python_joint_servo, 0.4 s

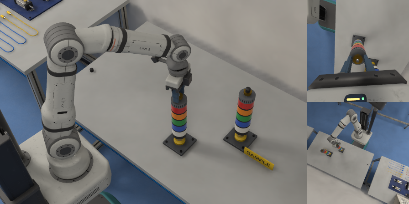R joints 21 8 110 -1 61 48, 467 -159 1051, -1 -1 -100, 93 37 -1, 36. Torso joints 459. Base. Camera -240 -897 2194, 41 51 -75, 74 -67 -6
arm.servo_j([0.368, 0.145, 1.928, -0.011, 1.072, 0.830])
arm.gripper.move(0.036)
torso.move(0.459)
base.move(0.000, 0.000, 0.000)

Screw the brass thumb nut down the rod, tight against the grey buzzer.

arm.servo_j([0.367, 0.143, 1.931, -0.013, 1.069, -0.086])
